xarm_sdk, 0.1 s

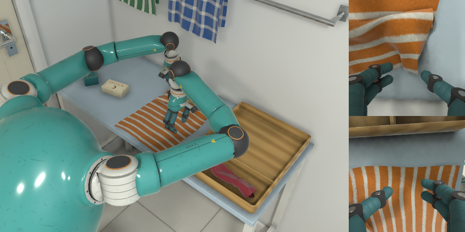R 495 -93 64, 0 0 -100, -100 0 0, 46, tips 0 -32 146, 12 31 147, -12 31 147. L 685 80 38, 16 -2 -99, 2 100 -2, 46, tips 0 32 146, 12 -31 147, -12 -31 147. Base. Camera -224 -683 966, 56 47 -68, 65 -76 1
right.set_servo_cartesian([494.5, -92.6, 63.9, 179.8, -0.1, -90.1])
right.set_gripper_position(311)
right.move_thumb(0.0, -32.1, 145.6)
right.move_index(11.5, 31.0, 146.7)
right.move_middle(-11.5, 31.1, 146.7)
left.set_servo_cartesian([684.7, 80.3, 38.4, -179.0, 9.0, 179.3])
left.set_gripper_position(308)
left.move_thumb(0.0, 31.9, 145.6)
left.move_index(11.5, -31.0, 147.0)
left.move_middle(-11.5, -30.8, 147.0)
base.move(0.0, 0.0, 0.0)

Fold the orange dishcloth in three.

right.set_servo_cartesian([494.6, -91.9, 62.4, 179.8, -0.1, -90.1])
right.set_gripper_position(312)
right.move_thumb(0.0, -32.7, 145.6)
right.move_index(11.5, 31.3, 146.7)
right.move_middle(-11.5, 31.4, 146.7)
left.set_servo_cartesian([674.8, 81.5, 63.1, -180.3, 7.8, 174.4])
left.set_gripper_position(311)
left.move_thumb(0.0, 32.2, 145.6)
left.move_index(11.5, -30.5, 146.7)
left.move_middle(-11.5, -30.5, 146.8)
